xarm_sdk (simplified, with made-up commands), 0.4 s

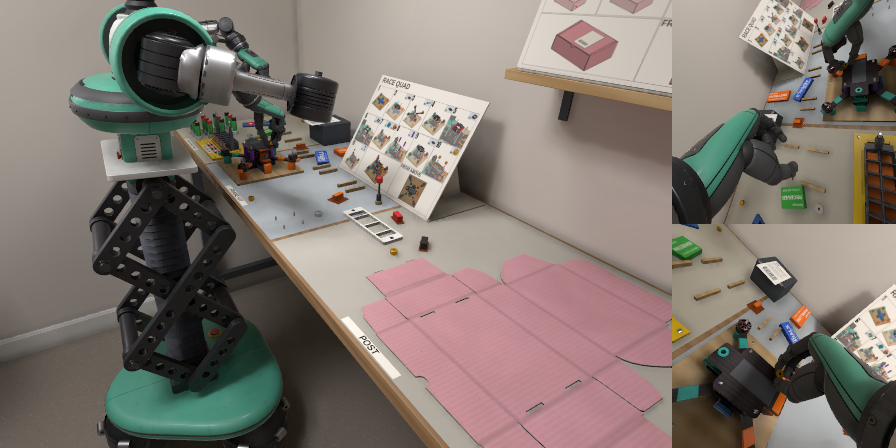R 326 90 93, 0 1 -100, 98 20 0, 7, tips 14 35 124, 24 59 125, 6 55 124, -10 42 56, -22 42 51. L 382 354 185, 0 0 -100, -63 77 0, 21, tips 15 -22 125, 15 -72 125, 6 -43 74, -10 -40 66, -22 -39 60. Base. Camera -97 -1147 494, 41 78 -47, 89 -46 -1
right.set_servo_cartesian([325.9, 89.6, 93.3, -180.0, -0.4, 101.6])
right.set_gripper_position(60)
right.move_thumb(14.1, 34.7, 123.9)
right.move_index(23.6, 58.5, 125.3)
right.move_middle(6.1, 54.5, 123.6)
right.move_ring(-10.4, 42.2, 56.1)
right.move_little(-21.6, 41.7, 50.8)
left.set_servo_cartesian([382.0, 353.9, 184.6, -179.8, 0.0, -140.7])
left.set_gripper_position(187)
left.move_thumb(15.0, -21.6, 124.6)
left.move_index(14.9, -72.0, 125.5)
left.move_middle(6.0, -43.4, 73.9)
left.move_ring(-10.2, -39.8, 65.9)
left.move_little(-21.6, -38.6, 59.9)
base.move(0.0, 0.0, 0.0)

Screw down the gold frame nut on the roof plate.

right.set_servo_cartesian([325.2, 90.2, 93.5, -180.0, 0.0, 83.6])
right.set_gripper_position(0)
right.move_thumb(18.1, 44.9, 120.9)
right.move_index(22.4, 52.8, 123.4)
right.move_middle(6.0, 52.7, 123.3)
right.move_ring(-10.7, 42.3, 56.1)
right.move_little(-21.2, 41.7, 50.7)
left.set_servo_cartesian([382.1, 354.1, 184.6, -179.8, -0.1, -140.7])
left.set_gripper_position(190)
left.move_thumb(14.9, -21.3, 124.6)
left.move_index(14.8, -71.7, 125.4)
left.move_middle(5.9, -43.7, 73.5)
left.move_ring(-10.2, -39.8, 65.8)
left.move_little(-21.4, -38.6, 60.0)
base.move(0.0, 0.2, 0.0)
